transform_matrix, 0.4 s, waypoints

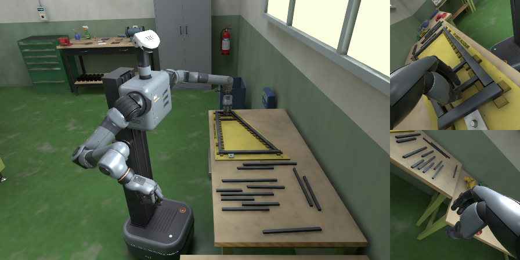R 300 -518 177, 5 1 -100, 98 18 5, 41, tips 17 18 124, 26 76 125, 6 76 125, -13 41 66. L 362 565 34, 2 -5 -100, -27 96 -6, 11, tips 16 -33 124, 25 -61 125, 6 -60 124, -14 -42 57. Base. Camera 712 -1133 909, -29 81 -51, 95 31 -4
right matrix: -0.181 0.982 0.052 0.300 0.983 0.180 0.014 -0.518 0.005 0.054 -0.999 0.177; gripper: 0.041; thumb: 0.017 0.018 0.124; index: 0.026 0.076 0.125; middle: 0.006 0.076 0.125; ring: -0.013 0.041 0.066
left matrix: -0.963 -0.269 0.020 0.362 -0.270 0.962 -0.052 0.565 -0.005 -0.056 -0.998 0.034; gripper: 0.011; thumb: 0.016 -0.033 0.124; index: 0.025 -0.061 0.125; middle: 0.006 -0.060 0.124; ring: -0.014 -0.042 0.057
base: 0.000 0.000 0.000

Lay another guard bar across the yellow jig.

right matrix: -0.181 0.982 0.052 0.300 0.983 0.180 0.015 -0.518 0.005 0.054 -0.999 0.177; gripper: 0.042; thumb: 0.016 0.017 0.123
left matrix: -0.963 -0.269 0.020 0.374 -0.270 0.962 -0.052 0.538 -0.005 -0.055 -0.998 0.074; gripper: 0.018; thumb: 0.016 -0.029 0.124; index: 0.025 -0.064 0.125; middle: 0.006 -0.063 0.124; ring: -0.013 -0.041 0.063
